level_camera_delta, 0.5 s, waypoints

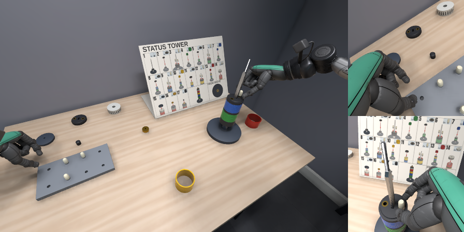R 252 307 477, -54 82 -19, -37 -3 93, 8, tips 16 30 124, 15 64 126, 7 44 68, -10 41 60, -22 40 55. L -381 429 272, 27 96 9, 30 0 -95, 13, tips 15 -27 125, 15 -66 126, 6 -44 74, -10 -40 66, -21 -39 60. Base. Head -16 32. Camera 1255, 3 67 74, 100 -5 0

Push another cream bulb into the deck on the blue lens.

R500497500501500500492t499505500i500494500m499499506r500499506l500499504 L499501500500500499501t500501500i500500500m500500500r500500499l500501500 B500501500
